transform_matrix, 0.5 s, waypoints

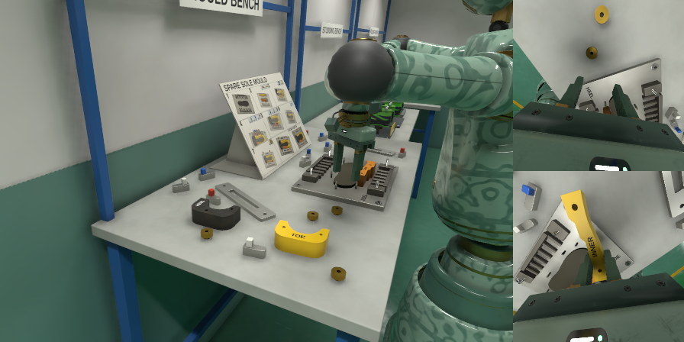R 394 -139 111, -1 -1 -100, -54 -84 1, 21. L 361 189 98, 1 -1 -100, 84 -54 1, 54. Base. Camera 198 1003 409, 42 -83 -37, -89 -46 3
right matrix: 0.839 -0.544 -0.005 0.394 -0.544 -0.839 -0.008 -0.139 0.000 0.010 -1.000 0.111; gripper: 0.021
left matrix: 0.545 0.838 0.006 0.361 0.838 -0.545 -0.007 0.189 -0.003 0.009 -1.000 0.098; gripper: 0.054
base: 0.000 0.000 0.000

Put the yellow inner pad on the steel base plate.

right matrix: 0.289 -0.957 -0.001 0.420 -0.957 -0.289 0.000 -0.021 -0.001 0.000 -1.000 0.111; gripper: 0.000
left matrix: 0.904 0.427 0.006 0.379 0.427 -0.904 -0.004 0.344 0.004 0.006 -1.000 0.096
